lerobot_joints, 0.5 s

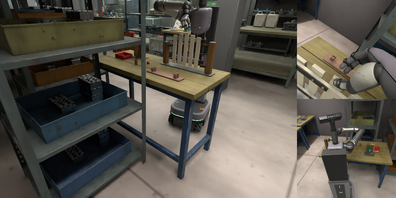R joints 112 42 84 125 68 71 -71, 458 28 1114, 8 40 -91, 99 -17 1, 20, tips 12 23 105, 20 55 105, 5 55 105, -8 34 55. Torso joints 814. Base. Camera 1881 516 1273, -77 -45 -46, -51 86 1
{"j1.pos": 112.4, "j2.pos": 41.5, "j3.pos": 83.9, "j4.pos": 125.4, "j5.pos": 67.5, "j6.pos": 70.6, "j7.pos": -71.4, "grip.pos": 25, "thumb_x.pos": 12.3, "thumb_y.pos": 22.8, "thumb_z.pos": 104.7, "index_x.pos": 19.6, "index_y.pos": 55.1, "index_z.pos": 104.9, "middle_x.pos": 5.1, "middle_y.pos": 55.2, "middle_z.pos": 105.1, "ring_x.pos": -8.4, "ring_y.pos": 33.5, "ring_z.pos": 55.4, "t1.pos": 814.3, "forward.pos": 0.0, "left.pos": 0.0, "turn_left.pos": 0.0}

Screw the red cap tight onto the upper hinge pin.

{"j1.pos": 112.8, "j2.pos": 41.5, "j3.pos": 84.1, "j4.pos": 125.1, "j5.pos": 68.1, "j6.pos": 70.7, "j7.pos": -71.8, "grip.pos": 31, "thumb_x.pos": 12.2, "thumb_y.pos": 15.8, "thumb_z.pos": 105.7, "index_x.pos": 18.6, "index_y.pos": 65.1, "index_z.pos": 106.9, "middle_x.pos": 5.1, "middle_y.pos": 49.2, "middle_z.pos": 102.1, "ring_x.pos": -8.5, "ring_y.pos": 33.0, "ring_z.pos": 55.2, "t1.pos": 814.3, "forward.pos": 0.0, "left.pos": -0.1, "turn_left.pos": 0.0}
